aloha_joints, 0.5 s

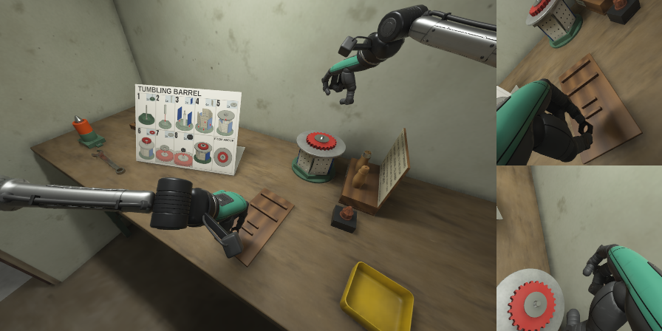R joints 112 42 -99 66 92 -59 4, 679 -261 277, 8 -8 -99, 94 34 5, 32, tips 16 14 108, 16 80 109, 6 43 74, -10 40 66, -21 39 59. L joints 95 51 -106 135 46 -56 59, 367 32 81, 1 0 -100, -77 63 0, 6, tips 15 -31 124, 16 -60 125, 6 -44 65, -10 -40 58, -21 -40 52. Torso joints 283. Base. Head 0 36. Camera 125 0 496, 76 0 -66, 0 -100 0
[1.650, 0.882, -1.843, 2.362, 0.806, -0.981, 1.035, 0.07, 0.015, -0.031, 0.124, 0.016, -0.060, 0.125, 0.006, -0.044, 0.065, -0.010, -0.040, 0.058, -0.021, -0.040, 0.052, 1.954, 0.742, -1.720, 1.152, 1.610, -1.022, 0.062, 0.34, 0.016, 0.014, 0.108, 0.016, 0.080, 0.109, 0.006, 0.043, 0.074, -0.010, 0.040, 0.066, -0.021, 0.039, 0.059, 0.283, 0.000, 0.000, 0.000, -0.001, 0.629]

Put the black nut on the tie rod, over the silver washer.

[1.649, 0.878, -1.842, 2.357, 0.807, -0.980, 1.035, 0.00, 0.016, -0.040, 0.122, 0.017, -0.052, 0.123, 0.006, -0.045, 0.063, -0.010, -0.042, 0.056, -0.021, -0.041, 0.051, 1.952, 0.738, -1.718, 1.143, 1.613, -1.022, 0.057, 0.33, 0.016, 0.014, 0.108, 0.015, 0.080, 0.109, 0.006, 0.043, 0.074, -0.010, 0.041, 0.065, -0.021, 0.039, 0.059, 0.283, 0.011, -0.004, -0.098, -0.002, 0.628]
